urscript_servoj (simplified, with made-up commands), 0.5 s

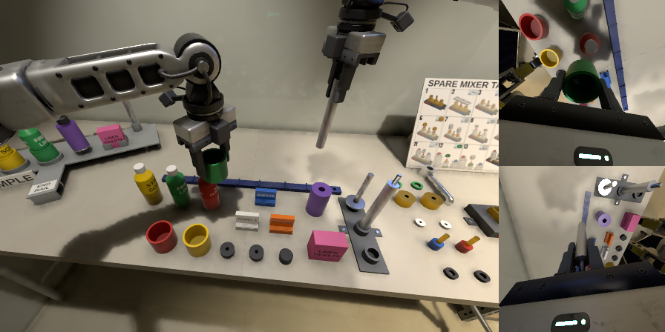R joints 117 23 -111 56 -64 96 -75, 561 -194 307, -1 0 -100, -97 -26 0, 21. L joints 94 26 -87 94 -86 95 -62, 452 78 196, 0 0 -100, 77 -64 0, 59. Torso joints 455. Base. Head 0 42. Camera 124 -1 484, 74 0 -67, 0 -100 0
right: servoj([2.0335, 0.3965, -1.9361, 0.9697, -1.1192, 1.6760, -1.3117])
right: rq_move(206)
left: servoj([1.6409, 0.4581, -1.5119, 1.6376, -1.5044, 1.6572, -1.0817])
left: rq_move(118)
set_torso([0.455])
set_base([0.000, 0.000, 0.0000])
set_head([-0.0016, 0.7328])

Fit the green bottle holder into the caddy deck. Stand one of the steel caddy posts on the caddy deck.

right: servoj([2.0348, 0.3953, -1.9352, 0.9701, -1.1189, 1.6767, -1.3100])
right: rq_move(254)
left: servoj([1.6408, 0.4593, -1.5115, 1.6389, -1.5039, 1.6575, -1.0816])
left: rq_move(141)
set_base([0.000, 0.000, 0.1836])
